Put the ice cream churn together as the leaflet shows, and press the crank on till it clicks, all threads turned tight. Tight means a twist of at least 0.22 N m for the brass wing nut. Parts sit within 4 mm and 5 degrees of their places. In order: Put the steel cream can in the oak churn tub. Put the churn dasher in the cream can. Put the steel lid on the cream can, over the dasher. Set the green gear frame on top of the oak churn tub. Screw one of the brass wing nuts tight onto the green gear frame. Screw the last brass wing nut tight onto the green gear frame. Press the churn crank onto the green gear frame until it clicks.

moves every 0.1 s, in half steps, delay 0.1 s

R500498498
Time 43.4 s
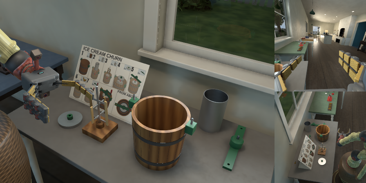C535 R461596378574510434435487425132e356503398

B500498500
B499493500
B498485500
B497477500
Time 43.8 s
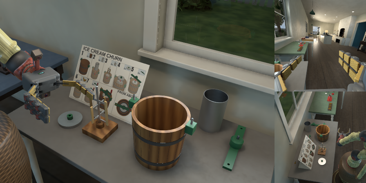C535 R462596378574510434435487425132e357503398

B497469500
B496463500
B495457501
B494451501
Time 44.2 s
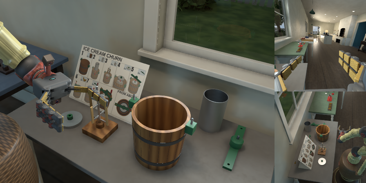C535 R475596368574510434435487425132e371503388

B494446500
B493443500
B493441500
B493439501
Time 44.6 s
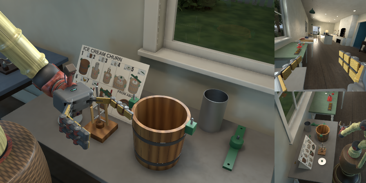C535 R492596356574510434435487425132e385503377

B493438501
B493438500
B493440500
B493442500
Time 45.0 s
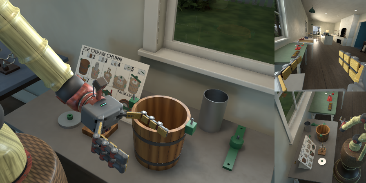C535 R513596340575510434435487425132e405503362

B494446501
R496496499 B494450500
B495455500
B495461500
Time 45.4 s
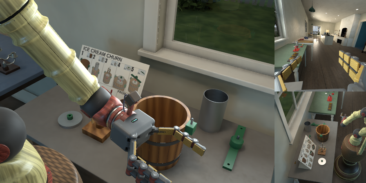C535 R533596326575510434435487425132e428503345

B496467501
B497474500
B498482500
B499491500
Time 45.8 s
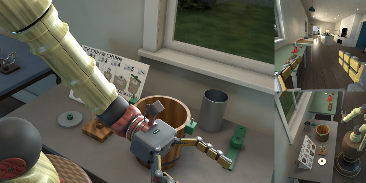C535 R542596319575510434435487425132e437503338

hold
hold
hold
hold
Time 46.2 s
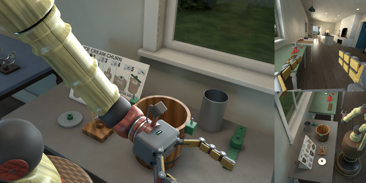C535 R542596319575510434436487425132e437503338

hold
hold
hold
hold
R504502518508504499500
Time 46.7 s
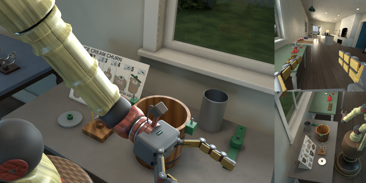C535 R542596319575510434435487425132e437503338

R513508537516510500500
R520514560522516499500
R524516573528520498500
R527518581532520500500
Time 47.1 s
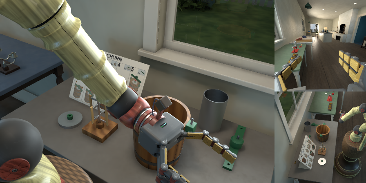C535 R545598326570516431431494428132e443503341

R527516581532520500500
R525516579532520500500
R525516579532520498500
R525518581532520498500
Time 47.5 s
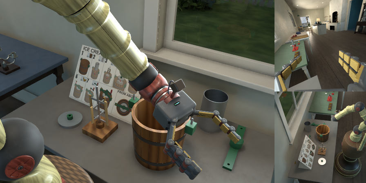C535 R551603346558534426419512443132e456504353

R525518581532520500500
R527516581534520499500
R527516579534520497500
R525516579532520498500
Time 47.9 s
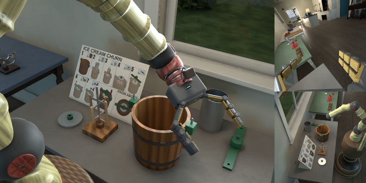C535 R556607362548548427412523458132e462506359

R525518579532520498500
R527516581532520498500
R527516581534520497500
R527516581534520497500
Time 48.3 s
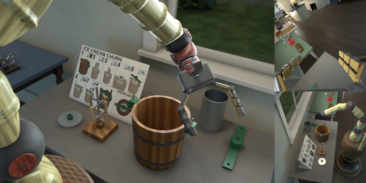C535 R562611381536565433407532481132e472509369

R525516579534520497500
R525516581532520500500
R527516581532520498500
R527516581534520497500
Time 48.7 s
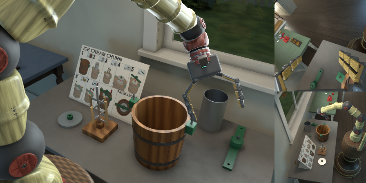C535 R567615397529577443406535501132e478512374

R527516581534520497500
R527514579534520497500
R527516579534520497500
R527514581534520497500
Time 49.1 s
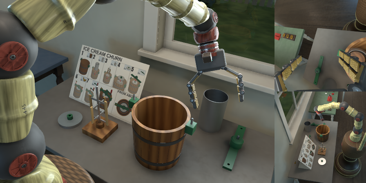C535 R573620417522589461409533526132e486517380

R527514581534520497500
R527514581532520498500
R527516581532520498500
R527514583534520495500
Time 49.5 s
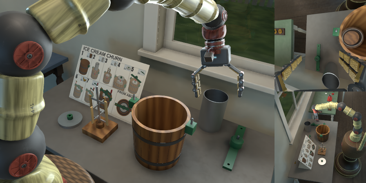C535 R579624435518596479415526546132e492522385

R527514581534522495500
R527512581534522497500
R527514581534520497500
R526514575532518496500
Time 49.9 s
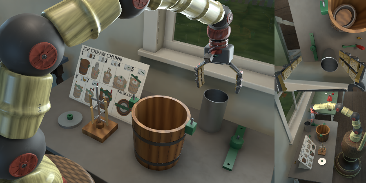C535 R585628453517598498424514564132e497528389

R523514569530518496500
R520516558524514497500
R516520544518510498500
R514526528512506498500
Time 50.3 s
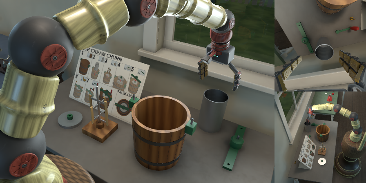C535 R589632466519597512432504573132e500531391

R510528517508504499500
R507518505
R502504500
hold
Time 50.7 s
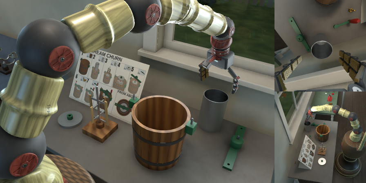C535 R592638471520596517435500576132e502536393

hold
Re500524502
hold
hold
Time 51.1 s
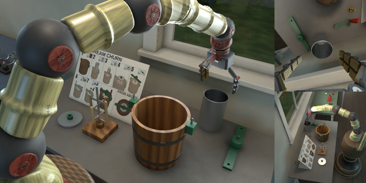C535 R592637471520596518435500576132e502537393

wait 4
R496496499
R494494499
R494492499
hold
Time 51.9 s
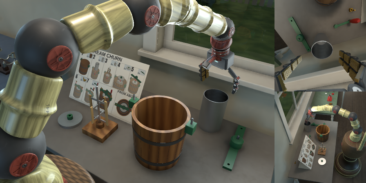C535 R591637471520596517435500576132e502537393

hold
hold
R497516506
R496538513
R500562516
